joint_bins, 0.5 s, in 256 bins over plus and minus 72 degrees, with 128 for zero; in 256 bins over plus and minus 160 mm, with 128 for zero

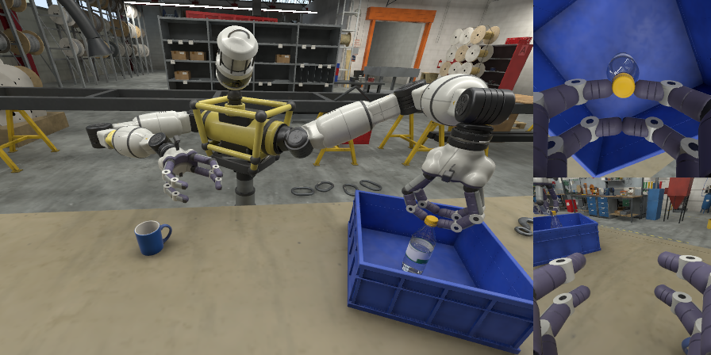R joints 87 29 -85 127 32 -27 148, 546 219 209, 26 95 -17, 97 -26 0, 110, tips 29 -68 235, 29 68 234, -29 68 234, -29 -68 235. L joints 44 128 -41 98 -62 93 -122, 285 938 201, 1 0 -100, -27 -96 0, 25, tips 30 27 211, 29 -24 211, -29 -11 206, -29 11 206. Torso joints 438. Camera 1066 813 631, -76 -47 -45, -54 84 3

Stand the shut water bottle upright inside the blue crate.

128 128 128 128 128 128 128 140 128 128 128 128 128 128 128 128 128 128 128 128 128 128 128 128 128 128 128 89 128 149 143 128 104 145 128 100 148 128 157 148 128
